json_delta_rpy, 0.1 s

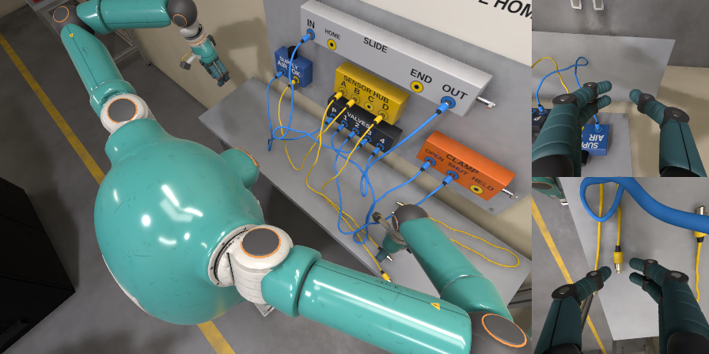R 343 -377 813, 2 -4 -100, 100 -8 3, 25, tips 0 -21 145, 12 20 146, -12 20 146. L 341 328 1058, 13 0 -99, 0 100 0, 25, tips 0 22 145, 12 -20 146, -12 -21 146. Base. Camera 11 -368 1675, 26 44 -86, 72 -68 -13

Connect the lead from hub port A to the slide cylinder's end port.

{"right": {"position": {"x": 0.0, "y": -0.1, "z": -0.4}, "rotation": {"roll": 0.0, "pitch": 0.2, "yaw": -0.2}, "grip": 0.19}}
